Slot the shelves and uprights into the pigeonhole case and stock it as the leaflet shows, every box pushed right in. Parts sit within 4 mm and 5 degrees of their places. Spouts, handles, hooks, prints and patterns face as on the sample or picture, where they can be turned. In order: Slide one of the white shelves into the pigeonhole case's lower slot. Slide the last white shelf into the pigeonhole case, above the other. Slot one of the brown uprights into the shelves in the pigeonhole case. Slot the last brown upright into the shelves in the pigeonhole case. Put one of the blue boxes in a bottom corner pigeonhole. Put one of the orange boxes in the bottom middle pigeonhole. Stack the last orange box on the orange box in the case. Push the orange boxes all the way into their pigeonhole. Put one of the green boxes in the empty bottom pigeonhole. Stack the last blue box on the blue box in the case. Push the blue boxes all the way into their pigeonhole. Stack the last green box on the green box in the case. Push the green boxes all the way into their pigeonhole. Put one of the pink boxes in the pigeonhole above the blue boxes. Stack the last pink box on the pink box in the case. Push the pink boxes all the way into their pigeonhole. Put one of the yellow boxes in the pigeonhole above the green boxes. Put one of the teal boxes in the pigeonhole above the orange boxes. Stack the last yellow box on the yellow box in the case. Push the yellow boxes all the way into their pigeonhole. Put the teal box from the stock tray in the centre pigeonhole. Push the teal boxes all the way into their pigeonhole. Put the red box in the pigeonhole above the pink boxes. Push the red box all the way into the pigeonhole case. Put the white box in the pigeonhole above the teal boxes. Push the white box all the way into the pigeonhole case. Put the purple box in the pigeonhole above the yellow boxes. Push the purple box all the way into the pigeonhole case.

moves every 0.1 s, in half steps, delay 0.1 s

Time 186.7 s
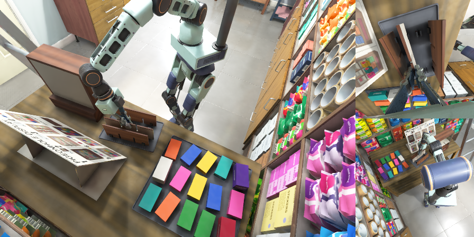C555 R454682366533594491525500597005e486572426

R500462500
R500428500
R502406501
R503392506497500501500
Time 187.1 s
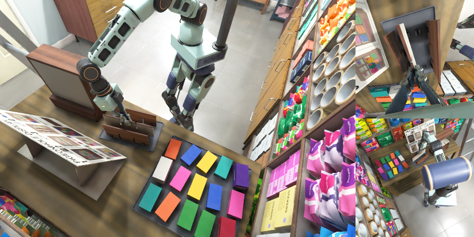C555 R454674366533594491525500597005e487568428

R510400515495500501500
R521428540484500504500
R533462567474502506500
R536482590468502507500
